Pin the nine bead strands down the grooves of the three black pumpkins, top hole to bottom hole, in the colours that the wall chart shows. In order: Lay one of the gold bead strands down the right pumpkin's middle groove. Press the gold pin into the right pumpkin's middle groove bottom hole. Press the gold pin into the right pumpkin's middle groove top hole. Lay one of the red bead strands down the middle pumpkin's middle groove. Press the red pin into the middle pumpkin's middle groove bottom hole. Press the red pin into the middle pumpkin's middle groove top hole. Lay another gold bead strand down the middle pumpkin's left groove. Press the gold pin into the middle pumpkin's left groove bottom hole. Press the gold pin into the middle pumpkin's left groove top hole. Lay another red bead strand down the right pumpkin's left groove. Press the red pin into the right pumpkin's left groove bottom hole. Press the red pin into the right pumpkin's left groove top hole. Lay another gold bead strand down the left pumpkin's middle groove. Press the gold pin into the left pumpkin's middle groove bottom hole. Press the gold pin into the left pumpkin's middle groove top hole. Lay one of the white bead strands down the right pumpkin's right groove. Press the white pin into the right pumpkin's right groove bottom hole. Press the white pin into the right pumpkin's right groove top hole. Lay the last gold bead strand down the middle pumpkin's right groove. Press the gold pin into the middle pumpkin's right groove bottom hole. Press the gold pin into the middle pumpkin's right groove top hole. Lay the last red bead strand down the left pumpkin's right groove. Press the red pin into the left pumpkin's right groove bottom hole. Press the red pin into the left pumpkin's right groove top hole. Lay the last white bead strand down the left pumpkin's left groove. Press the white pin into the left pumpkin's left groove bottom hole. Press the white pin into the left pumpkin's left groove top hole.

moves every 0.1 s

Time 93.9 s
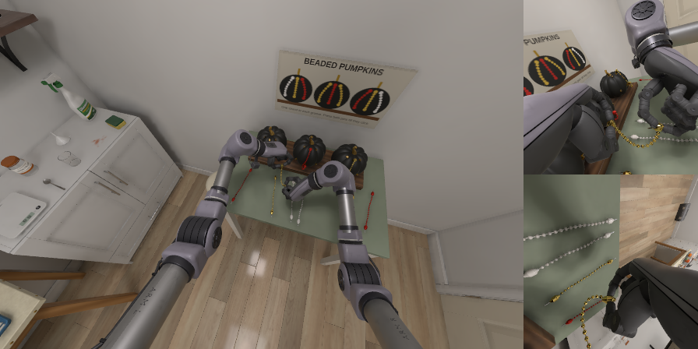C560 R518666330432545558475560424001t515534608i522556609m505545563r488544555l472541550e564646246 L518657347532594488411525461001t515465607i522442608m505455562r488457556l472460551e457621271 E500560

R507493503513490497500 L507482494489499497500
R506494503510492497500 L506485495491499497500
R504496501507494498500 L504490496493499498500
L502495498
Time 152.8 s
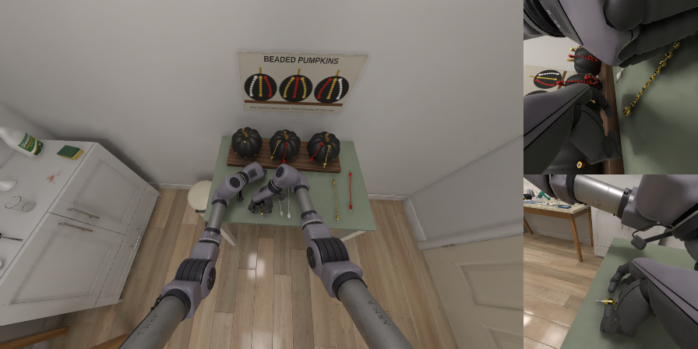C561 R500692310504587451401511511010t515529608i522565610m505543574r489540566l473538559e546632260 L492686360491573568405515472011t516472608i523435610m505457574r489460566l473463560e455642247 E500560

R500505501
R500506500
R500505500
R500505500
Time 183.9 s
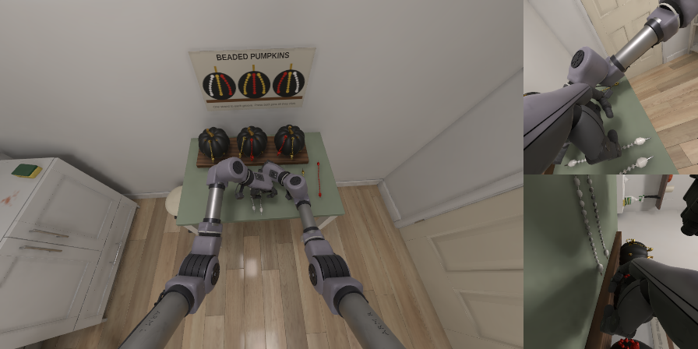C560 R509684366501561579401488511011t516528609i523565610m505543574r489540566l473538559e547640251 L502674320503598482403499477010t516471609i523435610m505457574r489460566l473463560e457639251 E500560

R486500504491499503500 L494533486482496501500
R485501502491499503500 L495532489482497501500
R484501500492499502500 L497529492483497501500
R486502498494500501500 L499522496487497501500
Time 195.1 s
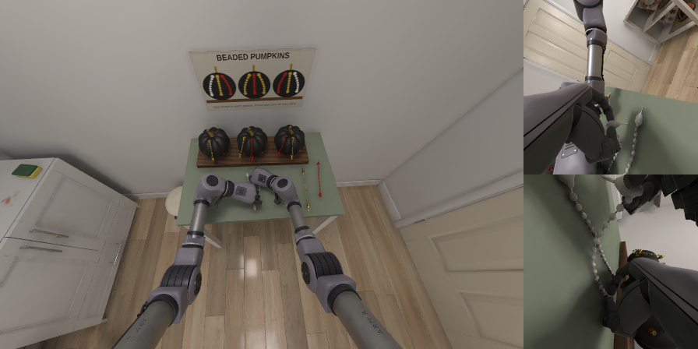C560 R496692359497573569402485512001t515535607i522557607m505544564r488541557l473539552e541638252 L493681324539587531411527537002t516466608i522444609m505455563r488457556l472460551e444644244 E500560

R501500499i499489495l500501499
R500495500 L500500500501501500500
R499490500498500501500t502513494i499488494r500501499l500501499 L499499500503503501500
R497485500495500503500t502509496i499492496l500501499 L497496502506505501500
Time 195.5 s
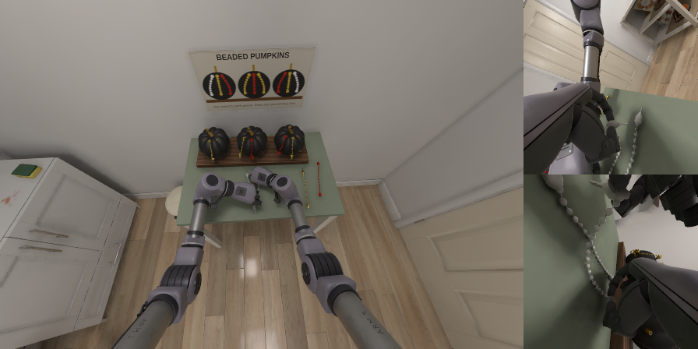C560 R496689358496574567402484512001t514535608i522557609m505545563r488542556l472540551e542638251 L493680323539586533412525540002t516466608i522444609m505455563r488457556l472460551e444644244 E500560

R495485501492500505500t502505498i500495498r500501499 L495494503510508502500
R493486501490500506500 L493493504512510503500
R493486501489501506500 L493493504513511503500
R493485501489501506500 L493493504513511503500
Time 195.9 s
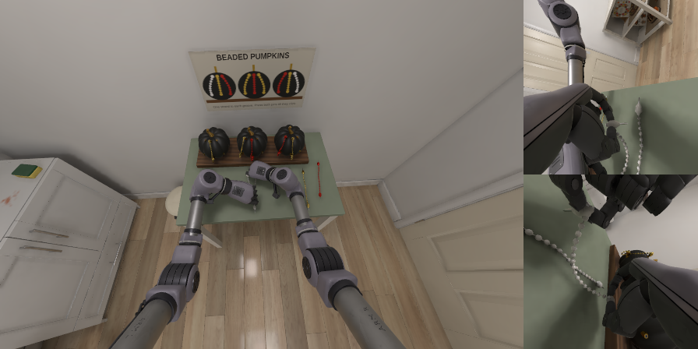C560 R492683359491583555404478516001t515535608i522557609m505545563r488543556l472540550e542636255 L490677326542581542419512557002t516466608i522444609m505455563r488457556l472460551e442643245 E500560

R493485499489501506500t501507498i499494497 L493493504513511503500
R493484499488501506500 L492492504513511503500
R492484499488501506500 L493492504513511503500
R492483499488501506500 L493493504514511503500
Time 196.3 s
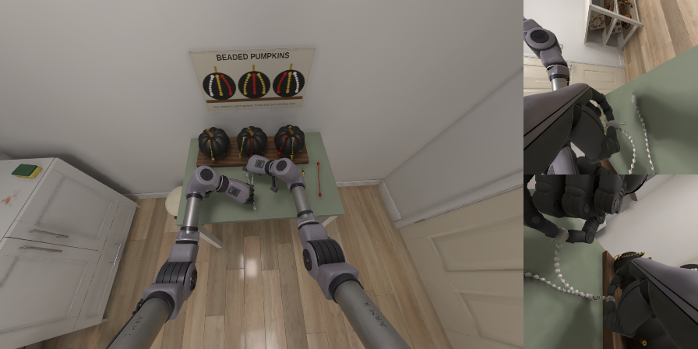C560 R489676358484590540406473522001t515535608i522557609m505545563r488543556l472540550e542632260 L487673328546573550429496571002t516466608i522444609m505455563r488457556l472460551e440643246 E500560

R493484498488501505500 L493493504513511503500
R493483497488501505500 L492493504513511503500
R492483497489501505500 L492492504513511502500
R492482497488501506500 L492492504513511503500
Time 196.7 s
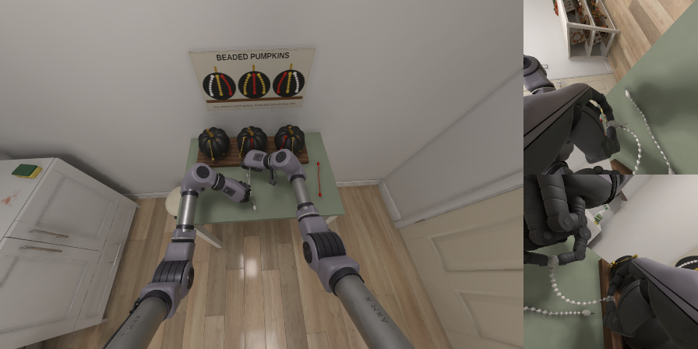C560 R485669355477594524409470529001t515535608i522557609m505545563r488543556l472540550e542628263 L484670329552564556443478579002t516466608i522444609m505455563r488457556l472460551e439642246 E500560

R493482497488502506500 L493492504513511503500
R494482497488502505500 L493492504513511503500t500494498i500506498
R493482496488501504500 L492493504513511503500
R492482495488501505500 L492493504514511503500
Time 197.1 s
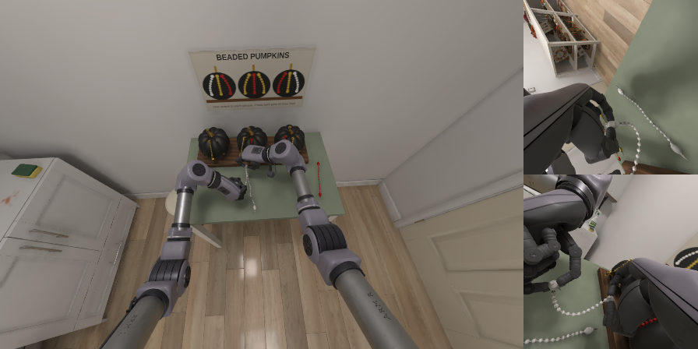C560 R482661353470595507412470536001t515535608i522557609m505545563r488543556l472540550e542623268 L481666331559555559458459581001t515466608i522444609m505455563r488457556l472460551e437642247 E500560

R492482496488502505500 L493492504514511503500
R493482495488502505500 L493492504513511503500
R493481495488501505500 L493492505513511503500
R493481495488501504500 L492493504513511503500
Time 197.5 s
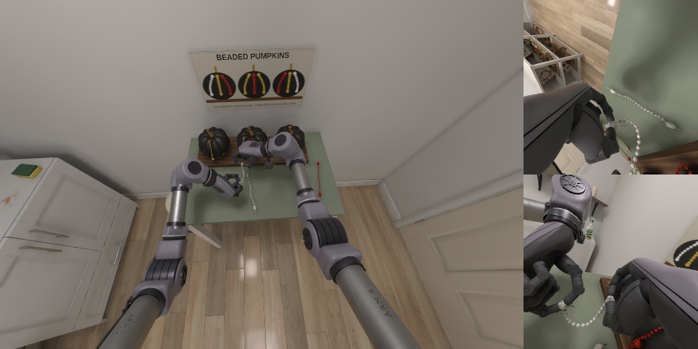C560 R478653350463592490415471544001t515535608i522557609m505545563r488543556l472540550e541619271 L478662333567545559474441576001t515466608i522445609m505455563r488457556l472460551e434641248 E500560

R493482495489502504500 L493493503513510503500
R494484495489502504500 L494493503512509503500
R495487496491501503500 L495495503509508503500
R497491498494500502500 L496496503506505502500
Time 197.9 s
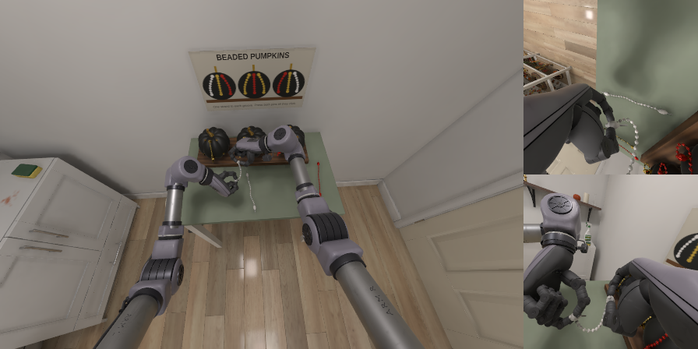C560 R476646347458588478418474550001t515535608i522557609m505545563r488543556l472540550e541615273 L476659334573539556486428568001t515466608i522445609m505455563r488457556l472460551e432640248 E500560

R498495499
hold
hold
hold
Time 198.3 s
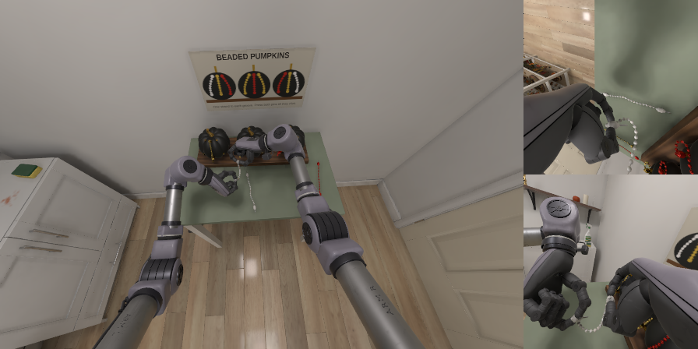C560 R476645347458588477418474550001t515535608i522557609m505545563r488543556l472540550e540614273 L475659334573539556487427567001t515466608i522445609m505455563r488457556l472460551e431640248 E500560

hold
hold
hold
Rt502506498i499493496
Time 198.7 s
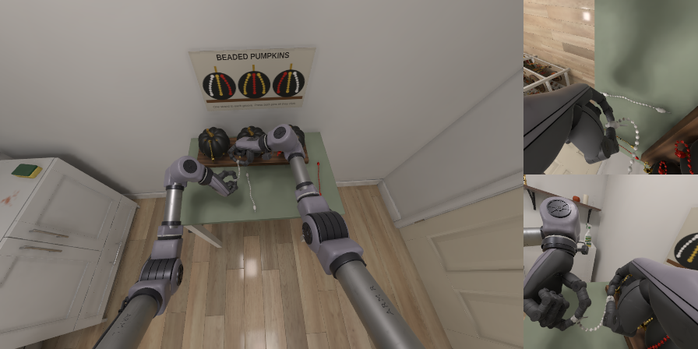C560 R475645348458588477418474550001t515535608i522557609m505545563r488543556l472540550e540614274 L475659335573539556487427567001t515466608i522445609m505455563r488457556l472460551e431640249 E500560

B501495502
B502488506
B503481509
B504474511
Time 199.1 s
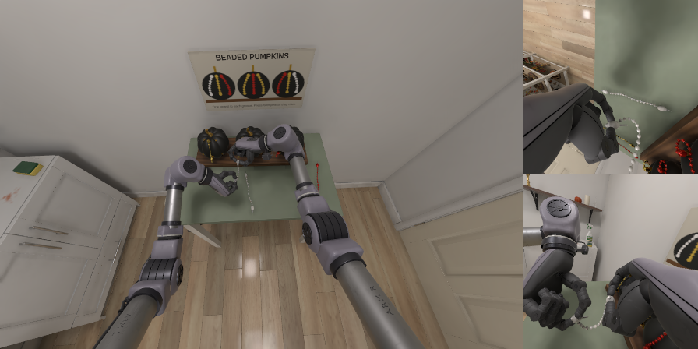C560 R476647351458588477418474550001t515535609i522557609m505545563r488543556l472540550e540616277 L476661338573539556487427567001t515466608i522445609m505455563r488457556l472460551e431642252 E500560

B505468514
B506461517
B506456519
B507450522
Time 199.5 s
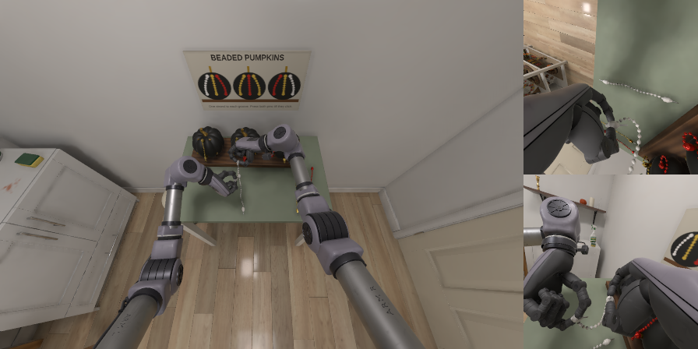C561 R478646347458588477418474551001t515535609i522556609m505545563r488543556l472540550e540615272 L477659334574539556487427567001t515466608i522445609m505455563r488457556l472460551e430641249 E500560

B509446523
B510442525
B510438527
L500500500500501500500 B510434529
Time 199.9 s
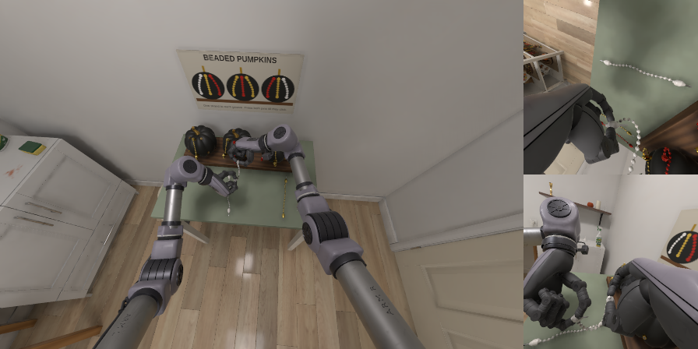C560 R473646348458588476417474550001t515535609i522556609m505545563r488543556l472540550e535615274 L473659335573539556486427567001t515466608i522445609m505455563r488457556l472460551e426641249 E500560

B511433530
B511432530
B511431530
B512429531
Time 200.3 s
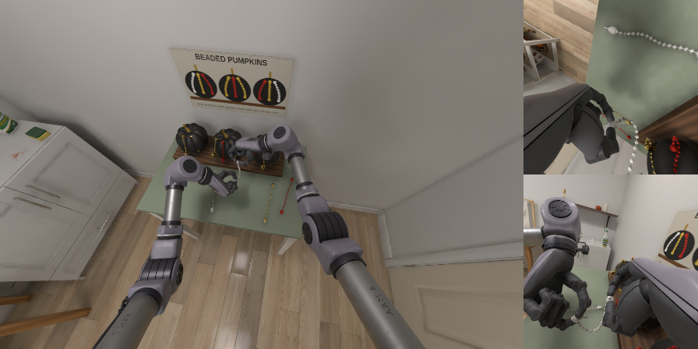C560 R476644343459588476416474548001t515535609i522556609m505545563r488543556l472540550e539613270 L476658330572538557486427567001t515466608i522445609m505455563r488457556l472460551e430639243 E500560

B512431530
B511432530
B510434529
B510436528
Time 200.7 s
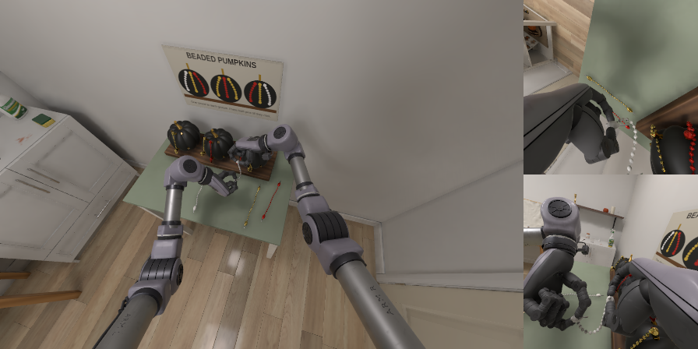C560 R478646350458588476417474550001t515535609i522556609m505545563r488543556l472540550e540615276 L478659337574538556487427567001t515466608i522445609m505455563r488457556l472460551e431640252 E500560

B510438527
B510441526
B509446523
B507453521
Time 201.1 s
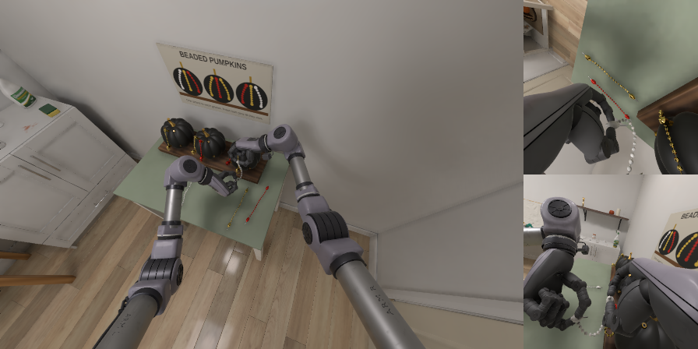C560 R477644349458588477417474550001t515535609i522556609m505545563r488543556l472540550e540613274 L477658336574538556487427567001t515466608i522445609m505455563r488457556l472460551e431639250 E500560

B506457519
B505463516
B505469514
B504475511
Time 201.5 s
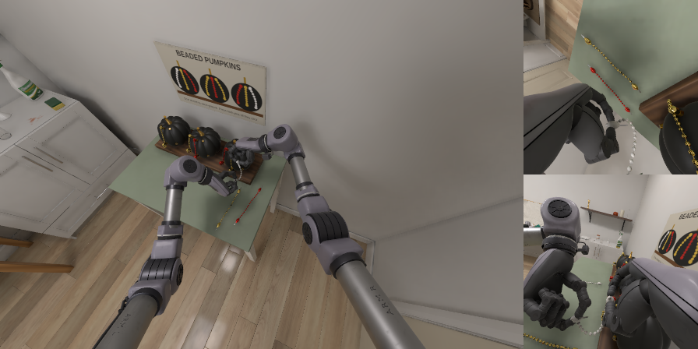C560 R474647346458588477418474550001t515535609i522556609m505545563r488543556l472540550e538616272 L474661333574538556487427567001t515466608i522445609m505455563r488457556l472460551e429642247 E500560

B503482508
B501489505
hold
hold
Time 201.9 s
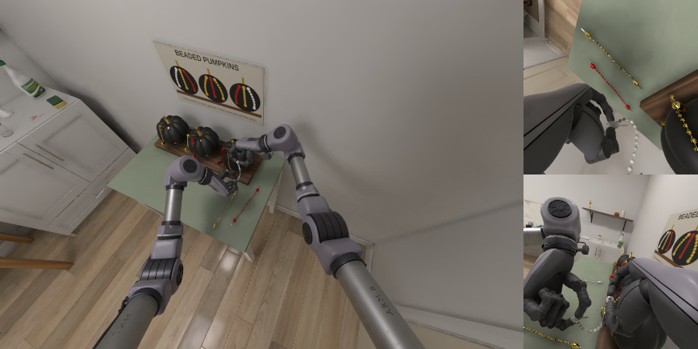C560 R475645348458588477418474551001t515534609i522556609m505545563r488543556l472540550e539614274 L475659335574539555488427568001t515466608i522445609m505455563r488457556l472460551e430640250 E500560

hold
hold
hold
hold
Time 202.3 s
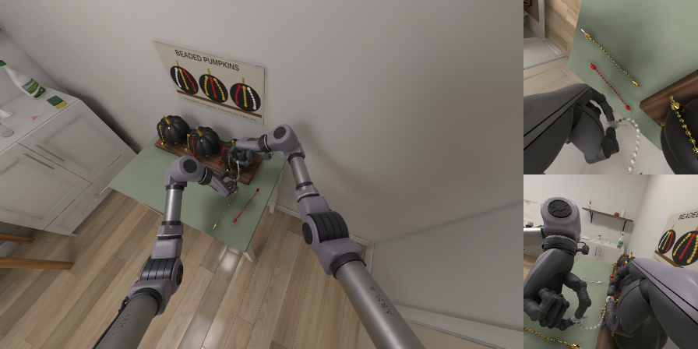C560 R477644349458588477418474551001t515534609i522556609m505545563r488543556l472540550e541613275 L477658336574539555487427567001t515466608i522445609m505455563r488457556l472460551e432639250 E500560

hold
hold
hold
hold
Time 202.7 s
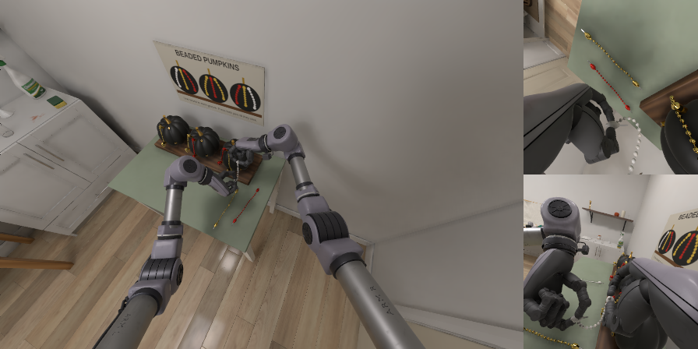C560 R477644349458588477418474551001t515534609i522556609m505545563r488543556l472540550e541613275 L477658336574539555487427567001t515466608i522445609m505455563r488457556l472460551e432639250 E500560

hold
hold
hold
hold
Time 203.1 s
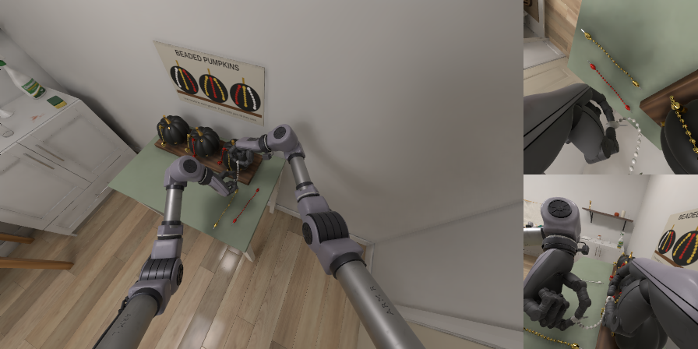C560 R477644349458588477418474551001t515534609i522556609m505545563r488543556l472540550e541613275 L477658336574539555487427567001t515466608i522445609m505455563r488457556l472460551e432639250 E500560

hold
hold
R500500502500502501500 L500502502501499497500
R500501504500504502500 L501504504502498494500
